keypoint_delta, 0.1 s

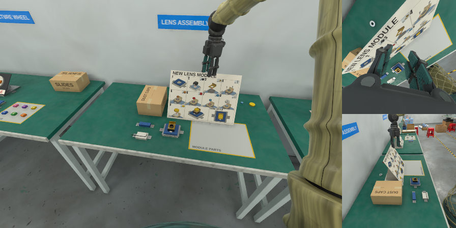R 206 354 770, -1 100 -1, 38 0 -93, 43. Base. Camera 667, 0 65 76, 100 0 0

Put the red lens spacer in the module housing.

R538462529491500502507502500 B500500500
